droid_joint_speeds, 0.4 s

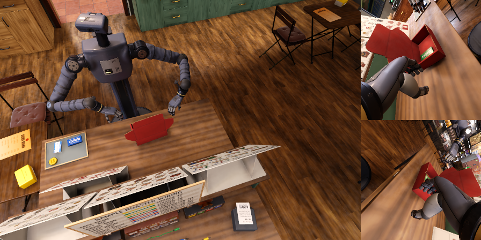R joints 27 46 -45 133 60 -67 -34, 375 -80 125, 30 5 -95, -4 100 4, 68, tips 15 5 124, 21 88 126, 4 88 125, -12 89 122, -27 89 109. L joints 3 64 -1 109 92 -71 -65, 449 352 136, 22 5 -97, -24 97 -1, 45, tips 15 -17 124, 21 -77 125, 4 -76 125, -12 -77 122, -28 -80 109. Torso joints 728. Base. Camera 1353 106 1382, -54 17 -82, 31 95 -1

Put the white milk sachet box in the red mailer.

[-0.47, 1.00, 0.45, -0.14, 0.93, 0.69, -0.83, 0.29, 0.000, 0.000, 0.000, 0.000, 0.000, 0.000, 0.000, 0.000, 0.000, 0.000, 0.000, 0.000, 0.000, 0.000, 0.000, 0.00, 0.00, 0.00, 0.00, 0.00, 0.00, 0.00, 0.53, 0.000, 0.000, 0.000, 0.000, 0.000, 0.000, 0.000, 0.000, 0.000, 0.000, 0.000, 0.000, 0.000, 0.000, 0.000, 0.000, 0.000, 0.000, 0.000]
